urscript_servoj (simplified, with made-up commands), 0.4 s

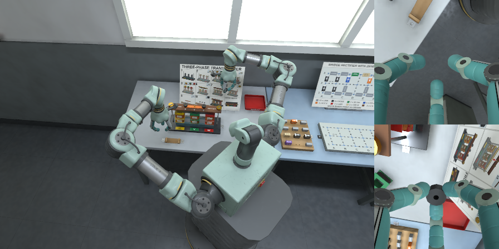R joints 126 68 -112 103 -112 120 -118, 424 -407 238, -1 6 -100, 36 -93 -6, 19, tips 0 -18 146, 15 8 146, -15 8 146. L joints 121 18 -107 96 -92 98 -123, 472 51 250, 0 1 -100, -96 -27 0, 33, tips 0 25 147, 21 -12 147, -21 -12 146. Torso joints 317. Base. Camera -120 389 1175, 45 -39 -81, -69 -72 -3
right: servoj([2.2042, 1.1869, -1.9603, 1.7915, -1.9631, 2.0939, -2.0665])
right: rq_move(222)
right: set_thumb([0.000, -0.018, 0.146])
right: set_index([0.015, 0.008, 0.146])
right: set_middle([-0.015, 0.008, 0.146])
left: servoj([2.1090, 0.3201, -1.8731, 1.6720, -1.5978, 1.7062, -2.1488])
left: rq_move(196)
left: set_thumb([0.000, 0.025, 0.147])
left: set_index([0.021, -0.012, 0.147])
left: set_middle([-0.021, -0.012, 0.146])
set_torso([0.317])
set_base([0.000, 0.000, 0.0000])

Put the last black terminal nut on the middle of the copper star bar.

right: servoj([2.0853, 0.9200, -1.8612, 1.7543, -1.8235, 1.9731, -2.2076])
right: rq_move(248)
right: set_thumb([0.000, -0.008, 0.141])
right: set_index([0.002, 0.000, 0.139])
right: set_middle([-0.002, 0.001, 0.139])
left: servoj([2.1094, 0.3198, -1.8724, 1.6734, -1.5975, 1.7059, -2.1470])
left: set_thumb([0.000, 0.025, 0.146])
left: set_index([0.020, -0.013, 0.147])
left: set_middle([-0.022, -0.012, 0.146])
set_base([0.000, 0.000, -0.0001])
